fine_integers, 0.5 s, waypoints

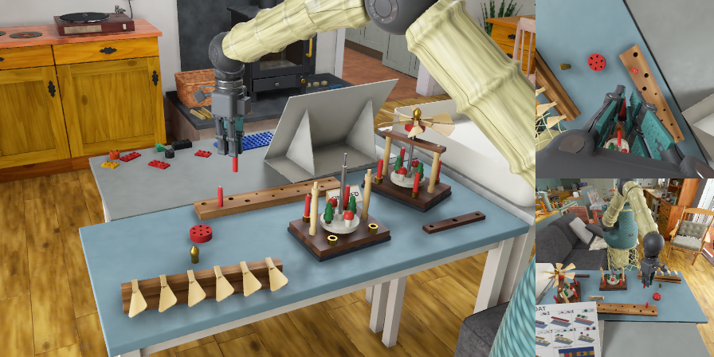R 905 -289 206, 1 0 -100, 23 -97 1, 12. Base. Camera 126 570 705, 55 -71 -45, -79 -62 1
90487,-28881,20632,31156,3570,149,1151,0,0,0

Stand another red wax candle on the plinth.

71063,-31386,24315,31368,1481,110,0,-3,1,-3
